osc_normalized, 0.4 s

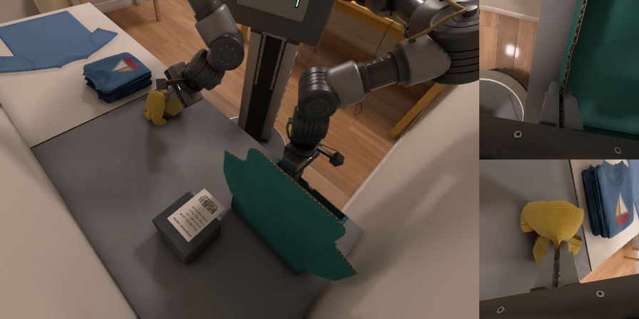R 434 -194 106, -11 -66 -74, -33 -68 65, 4. L 513 250 42, 8 16 -98, 91 -43 0, 3. Base. Camera 916 169 625, -56 -13 -82, -36 93 10

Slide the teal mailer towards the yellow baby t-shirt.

[0.076, 0.145, -0.115, 0.024, -0.018, -0.001, 0.97, 0.000, 0.000, 0.000, 0.000, 0.000, 0.000, 0.92, 0.000, 0.000, 0.000]
